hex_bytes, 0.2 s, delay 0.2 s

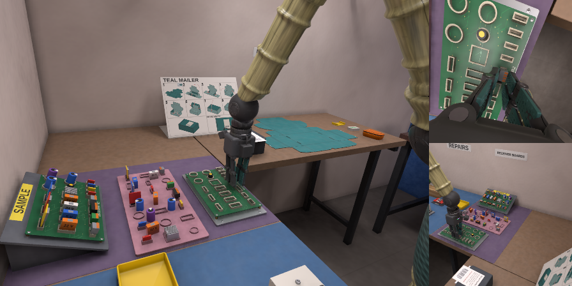R 93 407 740, -1 100 1, 91 0 43, 18. Base. Camera 448, 2 37 93, 100 -6 0

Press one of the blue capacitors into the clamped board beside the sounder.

8007FA7E7800800800B77800800800
